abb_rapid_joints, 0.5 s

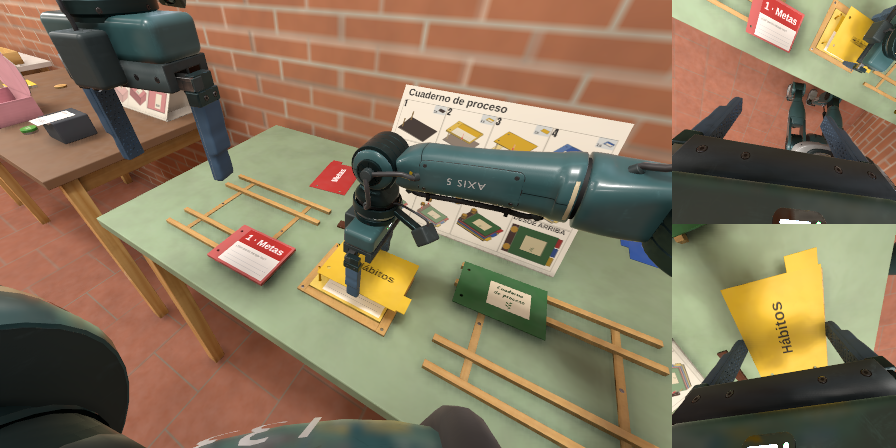R joints 94 -3 -101 75 -84 81 -1, 445 92 72, 1 0 -100, -98 20 -1, 109. L joints -9 121 42 119 -48 98 -133, 304 284 322, 0 0 -100, 0 -100 0, 110. Torso joints 352. Base. Head 21 41. Camera 108 30 467, 70 26 -66, 35 -94 0
T_ROB_R: MoveAbsJ [94.2,-3.2,-100.5,75.1,-83.8,80.6,-1.1], vmax, fine, tool0;
T_ROB_R: g_MoveTo 109.1;
T_ROB_L: MoveAbsJ [-8.8,120.8,41.8,119.4,-47.9,98.4,-133.4], vmax, fine, tool0;
T_ROB_L: g_MoveTo 110.0;
Set_torso [351.9];
Set_base [0.0,0.0,0.0];
Set_head [20.6,41.4];

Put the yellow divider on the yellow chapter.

T_ROB_R: MoveAbsJ [93.2,-6.9,-100.5,69.4,-83.5,81.1,-3.0], vmax, fine, tool0;
T_ROB_R: g_MoveTo 103.0;
T_ROB_L: MoveAbsJ [-8.8,120.9,41.9,119.4,-47.8,98.3,-133.4], vmax, fine, tool0;
Set_base [-0.2,0.0,0.0];
